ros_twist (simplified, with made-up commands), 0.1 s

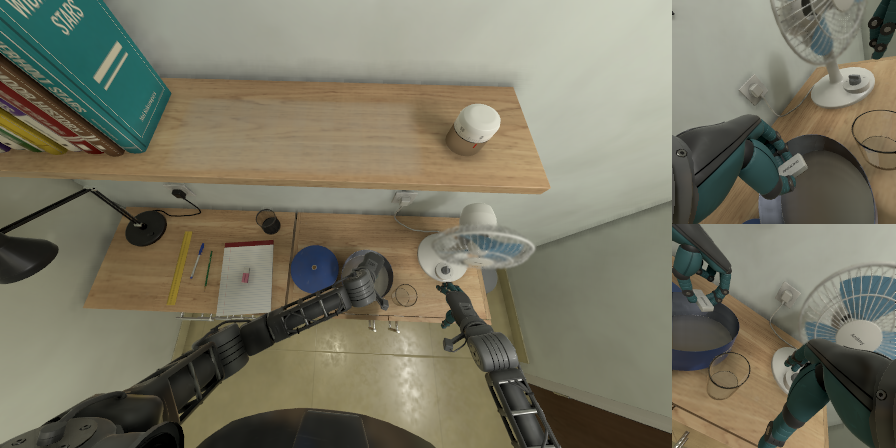R 274 -335 176, -1 0 -100, 100 0 -1, 96, tips 15 -12 123, 21 106 124, 4 106 125, -13 107 122. L 373 -107 146, 0 1 -100, -90 43 1, 18, tips 15 -29 124, 24 -62 125, 6 -61 125, -10 -43 56. Base. Head 5 68. Camera 217 5 947, 37 3 -93, 9 -100 0

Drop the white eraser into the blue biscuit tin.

right_twist: {linear: {x: 0.000, y: 0.000, z: 0.000}, angular: {x: 0.00, y: 0.00, z: 0.00}}
right_gripper: {position: 0.096}
right_thumb: {thumb_x: 0.000, thumb_y: 0.000, thumb_z: 0.000}
right_index: {index_x: 0.000, index_y: 0.000, index_z: 0.000}
right_middle: {middle_x: 0.000, middle_y: 0.000, middle_z: 0.000}
right_ring: {ring_x: 0.000, ring_y: 0.000, ring_z: 0.000}
left_twist: {linear: {x: -0.011, y: 0.012, z: -0.173}, angular: {x: 0.00, y: 0.00, z: 0.00}}
left_gripper: {position: 0.003}
left_thumb: {thumb_x: 0.000, thumb_y: 0.000, thumb_z: 0.000}
left_index: {index_x: 0.000, index_y: 0.000, index_z: 0.000}
left_middle: {middle_x: 0.000, middle_y: 0.000, middle_z: 0.000}
left_ring: {ring_x: 0.000, ring_y: 0.000, ring_z: 0.000}
cmd_vel: {linear: {x: 0.000, y: 0.000}, angular: {z: 0.00}}
head: {pan: 0.00, tilt: 0.00}
